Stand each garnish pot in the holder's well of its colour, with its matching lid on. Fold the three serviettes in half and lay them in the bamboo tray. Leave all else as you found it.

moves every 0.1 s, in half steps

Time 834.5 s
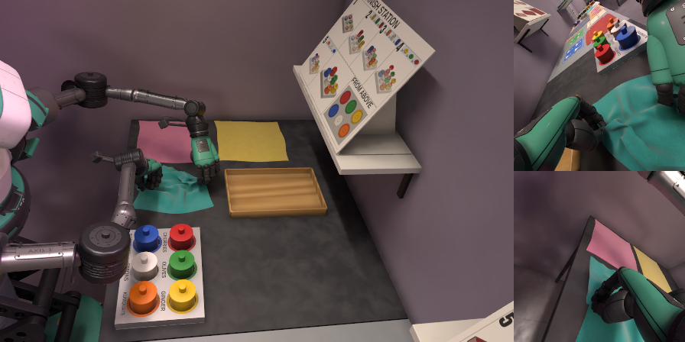C539 R433724492501600503513497599000t515542623i521549625m504554624r487547622l473550609e440669383 L474719498500600500463500593000t516455622i521442626m504445624r488449622l472447609e387670539

hold
hold
Ri497489495m501497499l500499500
hold
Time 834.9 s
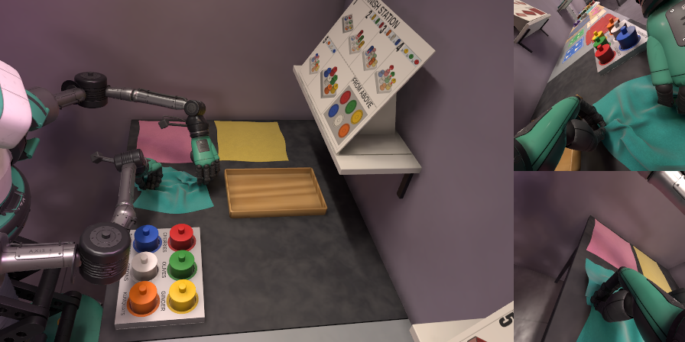C539 R433724492500600503513497599000t513545622i522548625m504552624r487547622l473550609e440669383 L475719498500600500463500593000t516455622i521442626m504445624r488449622l472447609e387670539

hold
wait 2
Rt506516494
R503506499
R503500499
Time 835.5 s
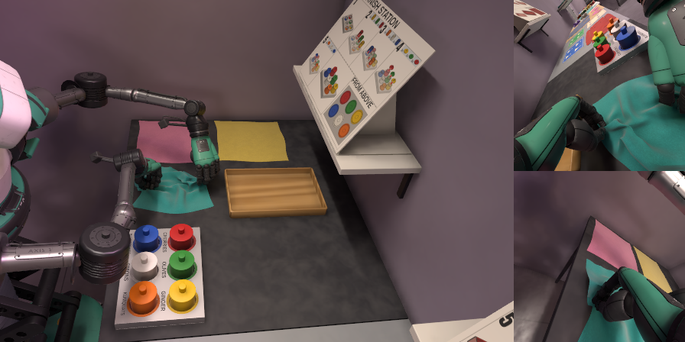C539 R432724492501600503513497599000t511546622i519548625m504553624r487547622l473549609e440669383 L474719498500600500463500593000t516455622i521442626m504445624r488449622l472447609e387670539

R503494499
R503490499
R500484500
R498482499
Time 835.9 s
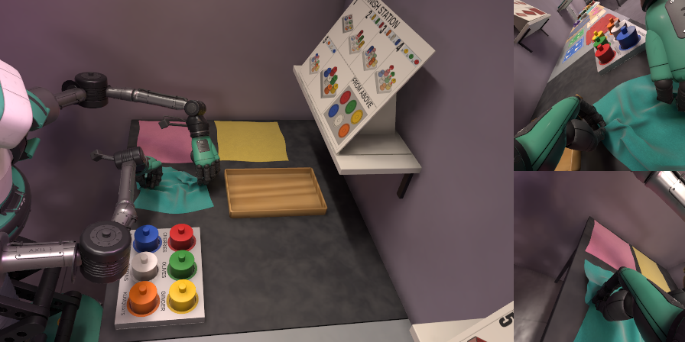C539 R433722492501600503513497599000t511546622i519549625m504554625r487547622l473549609e440668383 L475719498500600500463500593000t516455622i521442626m504445624r488449622l472447609e387670539

R498482499
R500484500
R500488500
Ri501490496r500503500l500502500
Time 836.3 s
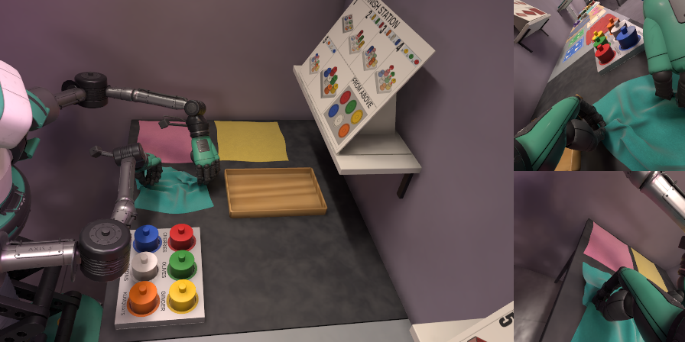C539 R433719492501600502513497599000t511546622i519549625m504554625r487547622l473549609e441667383 L475719498500600500463500593000t516455622i521442626m504445624r488449622l472447609e387670539

Rl500504500
R500498500
Rt504507497i500494498m500497499
R502498501497500501500t503505497i500496498m500498499r500501500l500501500
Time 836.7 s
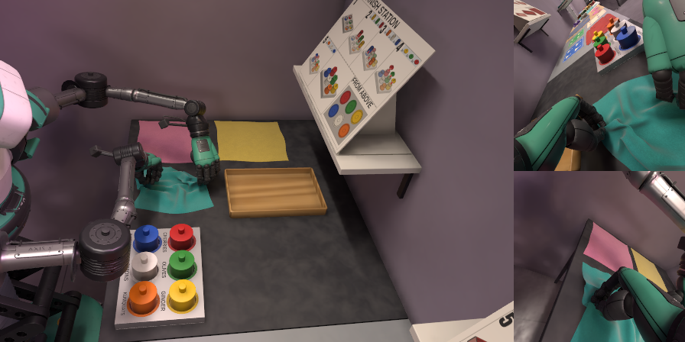C539 R433719492501600502513498599000t512547622i522549625m504554625r487550622l473553609e441667383 L475719498500600500463500593000t516455622i521442626m504445624r488449622l472447609e387670539

R502496504t502498499i501504501m499501500r500504500l500504500
R502494504495498501500t502492501i501509502m499503500r500506500l500505500
Rt502485502i501516502m500509501r500508499l498510500
R500498500t502481502i500518501m500514501r500511500l498513500
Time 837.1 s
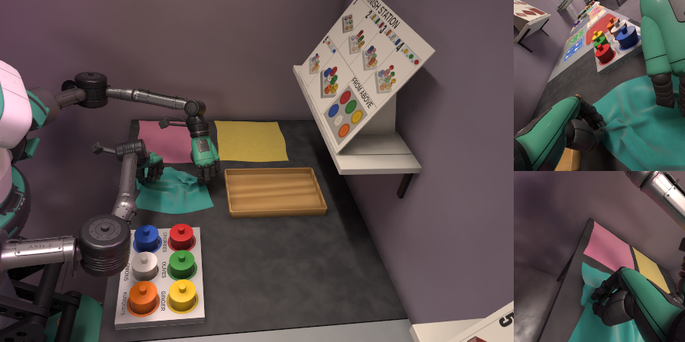C539 R433718493500600499512501599008t514535623i523558627m504560625r487557621l472560609e440666385 L475719498500600500463500593000t516455622i521442626m504445624r488449622l472447609e387670539

Rt500480501i500520499m500516500r500514500l499513501
Rt500481500i499519499m500516500r500517501l501517501
Rt500483500i499519499m500517500r500519500l501516500
Rt501488500i499512500r500515500
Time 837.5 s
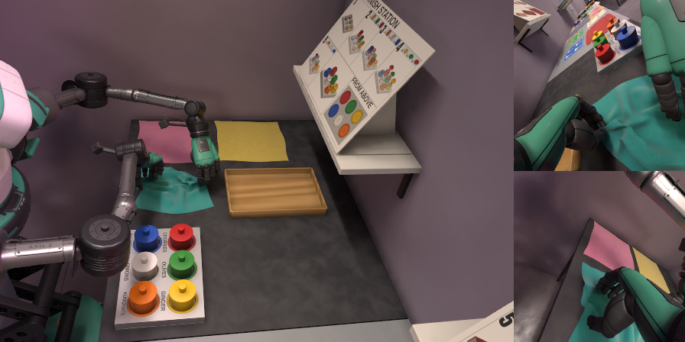C539 R433718493500600499512501599053t514513624i522582626m504581626r487579622l472581610e440666385 L475719498500600500463500593000t516455622i521442626m504445624r488449622l472447609e387670539

Rt501494501l501507499
Ri499501500r500504500l501505500
Rt501500500
Rl500501500
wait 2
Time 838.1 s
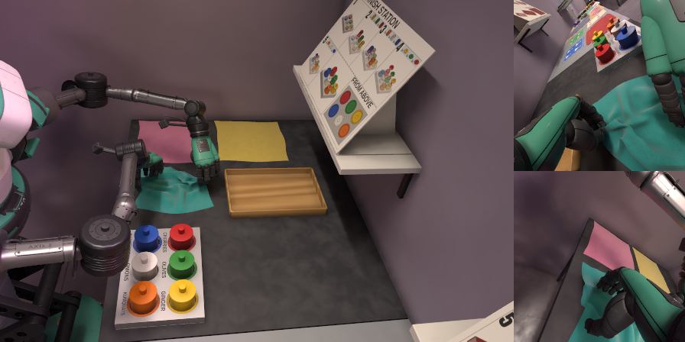C539 R433718493500600499512501599060t515509624i521584626m504585626r487585622l472586609e440666385 L475719498500600500463500593000t516455622i521442626m504445624r488449622l472447609e387670539

R499508497501498498500
R499516495503494499500
R499518495
R499516497
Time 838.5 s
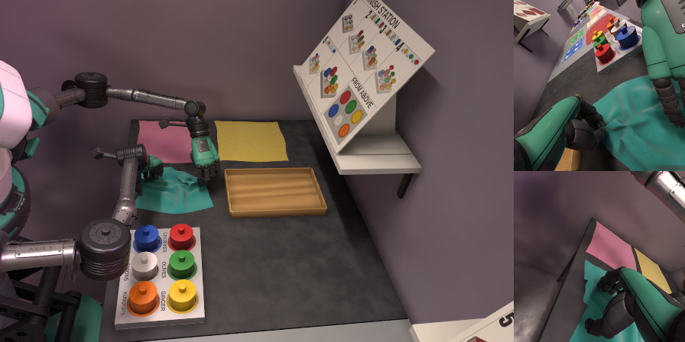C539 R433721492500600501510499600060t515509624i521584626m504585626r487585622l472587609e440667384 L475719498500600500463500593000t516455622i521442626m504445624r488449622l472447609e387670539

R498514499
R497514501
R498514499
R500512500
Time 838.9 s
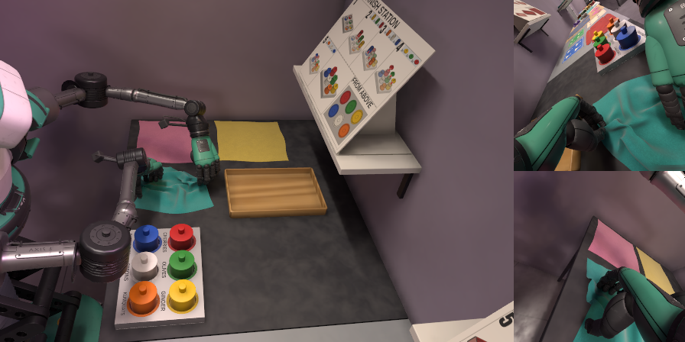C539 R433724492500600501510499600060t515509624i521585626m504585626r487585622l472587609e440669384 L475719498500600500463500593000t516455622i521442626m504445624r488449622l472447609e387670539

R500506500
hold
Rm501500500
hold
Rt500497501i500503500m501503500r500503500l500503500
Rt499491501i500508500m500510500r500509500l500508498
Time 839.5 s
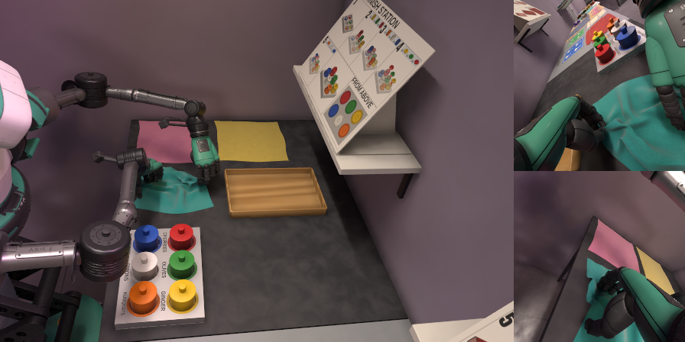C539 R433724492500600501510499600061t515509624i521585626m504585625r487585622l472588609e440669384 L475719498500600500463500593000t516455622i521442626m504445624r488449622l472447609e387670539

Rt499483500i500513500m500517500r500514500l500511496
Rt500475496i500516499m500518499r500515500l500512494
Rt501472493i500513499m500513500r500513499l500510495
R502504497500500500500t501479492
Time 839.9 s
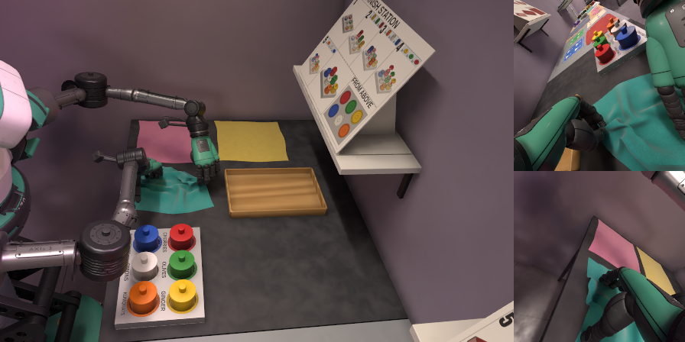C539 R433724492500600501510499600096t515487622i521604625m504601625r487603622l473600605e440669384 L475719498500600500463500593000t516455622i521442626m504445624r488449622l472447609e387670539

Rt501494498m499507500
Rt500506503m499507500
Rt500509504m499507499
Rt500507503
